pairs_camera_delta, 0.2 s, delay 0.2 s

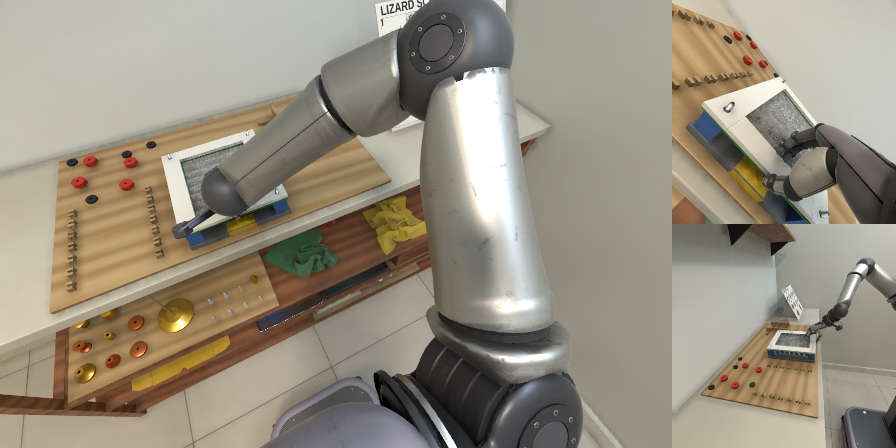R -207 -31 579, -5 49 87, -44 -79 42, 24, tips 12 21 105, 19 58 105, 5 58 106, -9 36 46. Base. Head -27 56. Camera 1415, 0 -56 -83

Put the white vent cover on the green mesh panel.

position x=+0 y=+0 z=+0 rotation rx=-0.1 ry=+0.0 rz=+0.0 grip=+5 thumb thumb_x=+0 thumb_y=-4 thumb_z=+0 index index_x=+0 index_y=+3 index_z=+0 middle middle_x=+0 middle_y=+3 middle_z=+0 ring ring_x=+0 ring_y=+0 ring_z=+0 | base forward=+0 left=+0 turn_left=+0.0
